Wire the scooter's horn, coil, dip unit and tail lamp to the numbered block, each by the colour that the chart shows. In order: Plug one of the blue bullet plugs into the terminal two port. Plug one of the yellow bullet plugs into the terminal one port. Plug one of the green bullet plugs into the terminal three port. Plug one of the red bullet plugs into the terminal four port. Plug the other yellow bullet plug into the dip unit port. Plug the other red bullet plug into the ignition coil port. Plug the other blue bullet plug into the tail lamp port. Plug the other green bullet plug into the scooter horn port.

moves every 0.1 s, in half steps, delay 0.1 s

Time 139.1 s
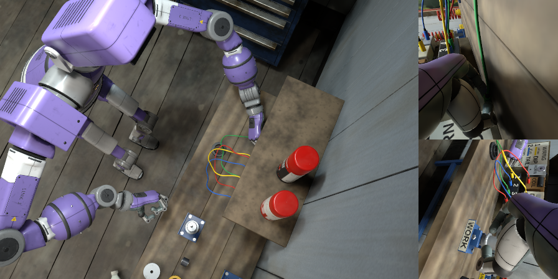C573 R467807272544567440576508565013t518527607i517567608m506544574r490540566e379728250 L569831345575551459548500588001t517465607i518443608m507456567r490460559e512750421

L497500503
L486486509m500500497
L475468514502500499500t504477484m500499498r500499499
L471452513t503480486i504519486m500499498
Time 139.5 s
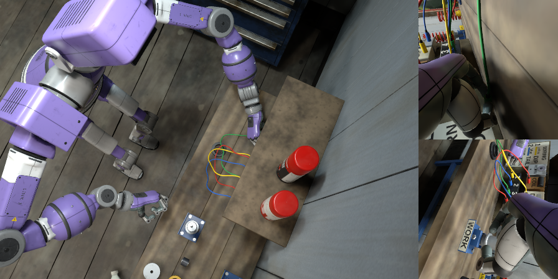C573 R468808272544567440576508565013t518527607i517567608m506544574r490540566e379728250 L566828346576552460547500588001t517466607i519443609m507456564r490459557e511748428

L468448508505500497500t502484490i503515490m500499498r500499498
L470444501511500495500t501488493i502512493m500499498r500499498
L469442495511502495500m500499499r500499499
L473446495509502496500t502486491i501514491e459536545
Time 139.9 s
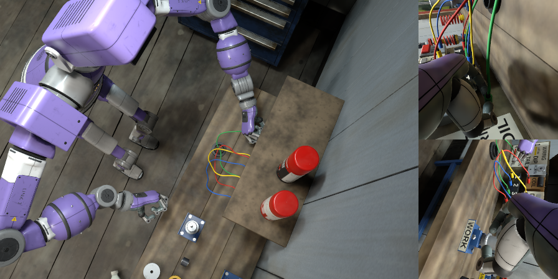C573 R467807272544567440576508565013t518527607i517567608m506544574r490540566e379728250 L559816347577552463547492588001t517465607i522444609m507455561r490457555e507747441

L480456496509502496500t503484490i499515489m500500501
L485458496509500496500t504482488i500517487r500500501
L485450487510500493500t504482489i501517488
L482444480510500493500t504481488
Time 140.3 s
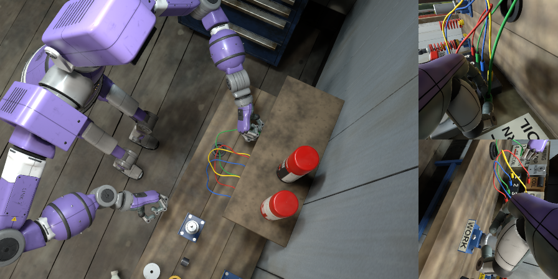C573 R467808272544567440576508565013t518527607i517567608m506544574r490540566e379728250 L555806346579552466548484586002t517466607i519444608m507455562r490457556e500754446

L483444473511498495500t503485491i503514491r500499499
L486446469511498495500t502488493i502511493
L490456474509500496500t502489493i502510494
L493468479505500497500r500500501
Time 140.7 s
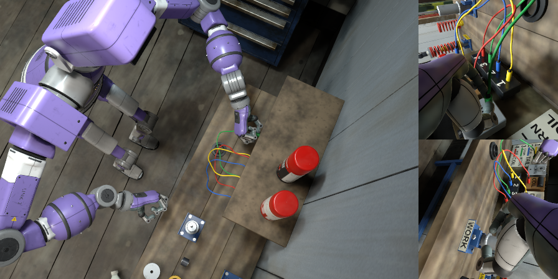C573 R467808272544567440576508565013t518527607i517567608m506544574r490540566e379728250 L552794340581551471546475585002t518466607i520444608m507455562r490456555e502755443

L494482487
hold
hold
hold
L505520497
